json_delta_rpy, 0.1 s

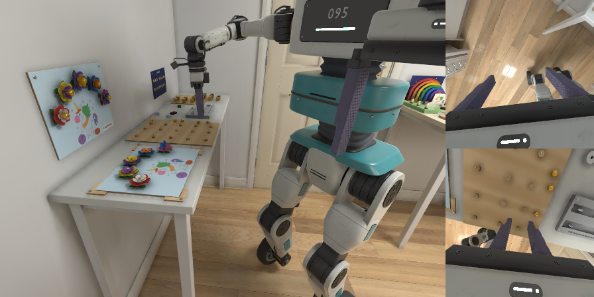R 283 -444 75, -6 2 -100, -51 -86 2, 41. L 386 275 217, 0 0 -100, 0 -100 0, 128. Base. Camera 686 353 352, -49 -75 -45, -84 54 2

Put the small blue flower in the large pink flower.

{"right": {"position": {"x": 19.4, "y": 11.7, "z": -0.5}, "rotation": {"roll": 0.5, "pitch": 1.8, "yaw": 3.0}}}
